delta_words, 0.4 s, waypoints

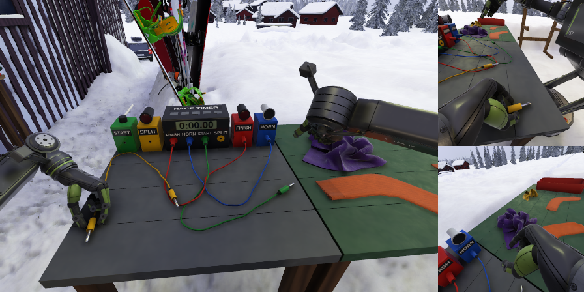R 239 280 509, -25 76 60, 93 1 37, 19, tips 15 23 124, 15 70 125, 7 44 74, -10 40 66, -21 39 60. L -309 425 328, 15 77 -62, -97 -1 -25, 12, tips 15 -27 124, 15 -66 125, 6 -44 75, -10 -40 66, -21 -39 60. Base. Camera 1219, 0 54 84, 100 0 0

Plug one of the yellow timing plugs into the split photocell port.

R right 0t500500500i500500500m500500499r500500500l500500500 L down 5 near 1 tipaway 0 close 7t500495500i501505500m500500501r500500500l500500500 B500500500
